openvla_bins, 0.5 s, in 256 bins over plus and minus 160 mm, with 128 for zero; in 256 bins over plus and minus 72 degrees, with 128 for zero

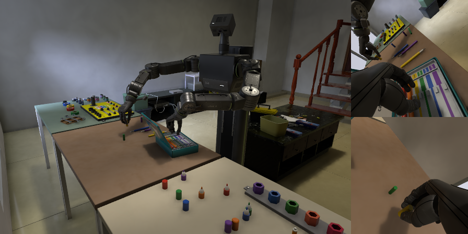R -274 28 1319, 0 95 31, -59 25 -77, 4, tips 13 31 105, 21 47 106, 5 47 105, -8 35 48, -18 35 44. L -1 75 1188, 0 95 31, 69 22 -69, 22, tips 13 -22 105, 20 -57 105, 5 -57 106, -8 -34 56, -18 -33 49. Base. Camera 517, 0 -95 -31

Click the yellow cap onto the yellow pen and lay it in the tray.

127 127 130 128 128 128 0 128 128 128 128 128 128 128 128 128 128 128 128 128 128 128 127 127 129 128 128 128 69 128 128 128 128 128 128 128 128 128 128 128 128 128 128 128 91 57 115
